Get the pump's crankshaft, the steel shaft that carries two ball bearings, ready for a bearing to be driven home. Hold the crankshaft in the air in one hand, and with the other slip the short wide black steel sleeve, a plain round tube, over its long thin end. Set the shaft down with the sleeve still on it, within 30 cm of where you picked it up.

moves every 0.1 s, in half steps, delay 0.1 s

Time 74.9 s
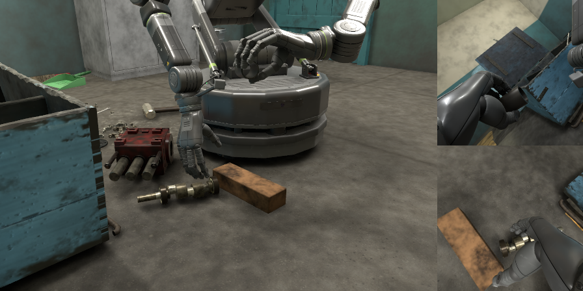C522 R489601475540588527471540413083t515498624i521593625m504598625r487598622l472598605e447494532 L512536442429565474566575507031t515473624i521427625m504427625r488432622l472430609e595491516

R487504495492472511500t500513500i500488500m500488500r500489500l500493503
R486504492491470513500t500506500i500495500m500488500r500488500l500492502
R485504494490468515500t500506500i500496500m500495500r500490500l500490502
R487504495490466515500m500495500r500495500
R485504494490466515500t500506500i500497500m499500500r500498500
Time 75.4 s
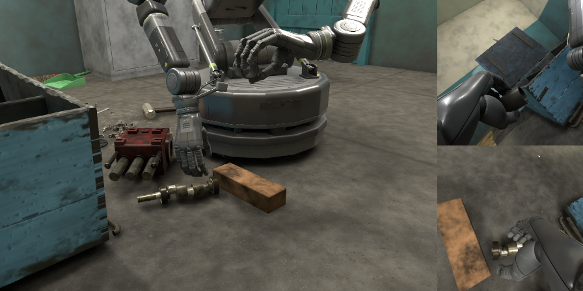C522 R485603473523593528490531405058t515511624i521582625m505584625r488583622l472585609e446493528 L512536442429565474566575507031t515473624i521427625m504427625r488432622l472430609e595491516

R485506494491468513500t500501500i500499500m499498500
R485506494491468513500t500505500i500497500m500498500
R485506494490468515500t500498500i500501500m500498500
R485504494490468515500t500498500 Lt503480494
R484504496491468513500
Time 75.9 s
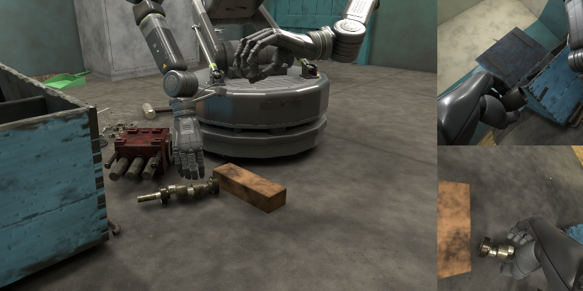C522 R481605471503597523515522404052t515514624i521580625m504581625r488582622l472584609e445493525 L512536442429565474566575507031t515473624i521427625m504427625r488432622l472430609e595491516

R484504496491466513500
R484506496490466515500
R486506497490468515500
R486506497491468513500
R486506497491470513500
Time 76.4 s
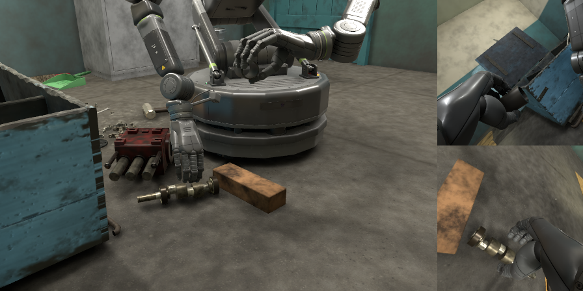C522 R475607470484598511544518412054t515512624i521581625m504581625r488582622l472584609e445493522 L512536442429565474566575507031t516473624i521427625m504427625r488432622l472430609e595491516

R489504496492476511500
R491502500493482508500
R494500499497488505500
R497498501499496502500
hold
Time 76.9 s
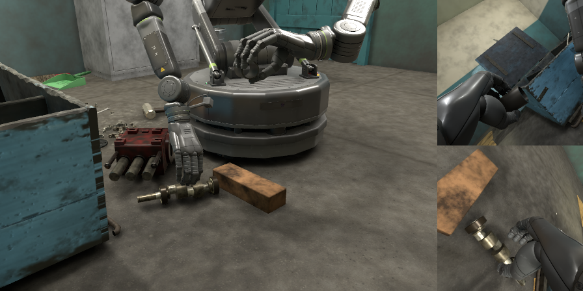C522 R473608469476597504555517418054t515512624i521581625m504581625r488582622l472584609e445493522 L512536442429565474566575507031t516473624i521427625m504427625r488432622l472430609e595491516

hold
hold
R500508500t500501500i500499500m500499500r500499500l500499500
R500520500
R501530498
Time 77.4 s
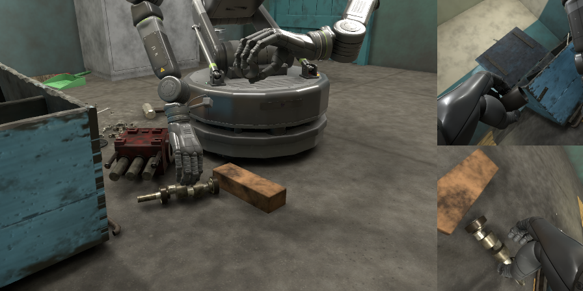C522 R473610469477597504555517418053t515513624i521581625m504581625r488582622l472583609e448494522 L512536442429565474566575507031t516473624i521427625m504427625r488432622l472430609e595491516

R501536498498500499500
R501538498 Lt501480494
R498538499
R494532494
R501524503
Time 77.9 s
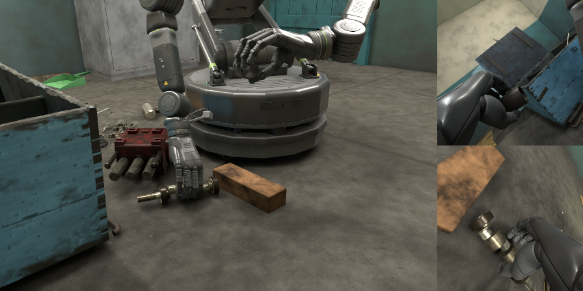C522 R473620468477597504555516418052t515513624i521580625m504580625r488581622l472583609e464499516 L512536442429565474566575507031t516473624i521427625m504427625r488432622l472430609e595491516

R506512506500500500500
hold
hold
Rt500503500i501498500m500497500r500497500l500497500
Rt500505500i501495500m500495500r500495500l500495500
